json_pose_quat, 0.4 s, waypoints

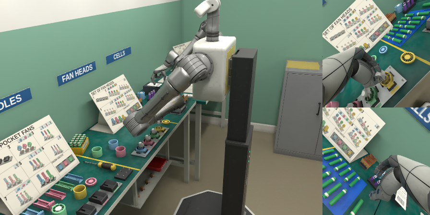R 573 -499 168, 0 0 -100, 96 26 1, 56, tips 13 15 134, 25 87 136, 7 87 136, -11 43 71. L 388 -52 89, 0 0 -100, -97 24 0, 10, tips 16 -37 134, 25 -63 135, 6 -63 135, -11 -47 61. Base. Camera -268 1404 863, 37 -84 -40, -92 -39 -4
{"right": {"position": [0.573, -0.499, 0.168], "rotation": [0.001, 0.607, 0.795, 0.003], "gripper": 0.056, "thumb": [0.013, 0.015, 0.134], "index": [0.025, 0.087, 0.136], "middle": [0.007, 0.087, 0.136], "ring": [-0.011, 0.043, 0.071]}, "left": {"position": [0.388, -0.052, 0.089], "rotation": [0.000, 0.616, -0.788, 0.000], "gripper": 0.010, "thumb": [0.016, -0.037, 0.134], "index": [0.025, -0.063, 0.135], "middle": [0.006, -0.063, 0.135], "ring": [-0.011, -0.047, 0.061]}, "base": [0.000, 0.000, 0.000]}

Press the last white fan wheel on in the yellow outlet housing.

{"right": {"thumb": [0.013, 0.014, 0.134], "index": [0.025, 0.086, 0.136], "ring": [-0.011, 0.044, 0.071]}, "left": {"position": [0.389, -0.053, 0.081], "rotation": [0.012, 0.616, -0.788, -0.003], "gripper": 0.000, "thumb": [0.013, -0.045, 0.132], "index": [0.025, -0.060, 0.134], "middle": [0.007, -0.060, 0.134]}}
